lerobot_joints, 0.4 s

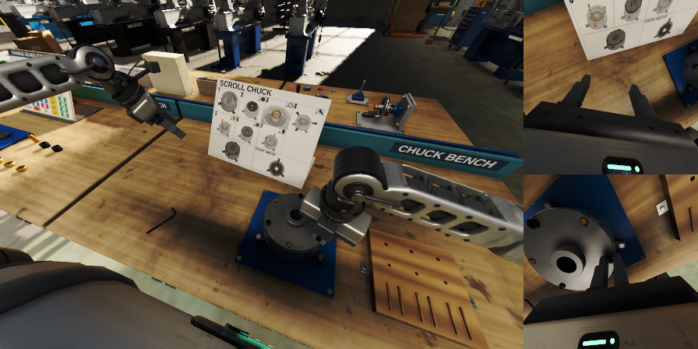R joints 66 25 -79 121 -109 101 111, 317 -46 108, 1 0 -100, -33 -94 0, 11. L joints 101 84 -99 96 -75 64 -29, 468 415 209, 40 -30 -86, -61 -80 0, 70. Torso joints 482. Base. Head 19 47. Camera 114 26 495, 65 22 -73, 32 -95 0
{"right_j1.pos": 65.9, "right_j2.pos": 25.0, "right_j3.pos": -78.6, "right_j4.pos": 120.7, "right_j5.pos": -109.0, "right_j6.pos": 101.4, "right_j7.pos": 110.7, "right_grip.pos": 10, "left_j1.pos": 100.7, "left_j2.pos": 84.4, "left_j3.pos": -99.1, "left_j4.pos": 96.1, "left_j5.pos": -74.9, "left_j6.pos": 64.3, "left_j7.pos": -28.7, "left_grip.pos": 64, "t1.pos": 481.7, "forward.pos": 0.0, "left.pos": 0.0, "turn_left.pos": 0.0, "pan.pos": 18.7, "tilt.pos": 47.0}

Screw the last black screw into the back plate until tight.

{"right_j1.pos": 64.3, "right_j2.pos": 24.9, "right_j3.pos": -78.6, "right_j4.pos": 120.1, "right_j5.pos": -110.2, "right_j6.pos": 101.5, "right_j7.pos": 117.9, "right_grip.pos": 0, "left_j1.pos": 100.7, "left_j2.pos": 84.2, "left_j3.pos": -99.1, "left_j4.pos": 95.8, "left_j5.pos": -74.9, "left_j6.pos": 64.4, "left_j7.pos": -28.8, "left_grip.pos": 64, "t1.pos": 481.0, "forward.pos": 0.2, "left.pos": 0.1, "turn_left.pos": 0.0, "pan.pos": 18.7, "tilt.pos": 46.9}
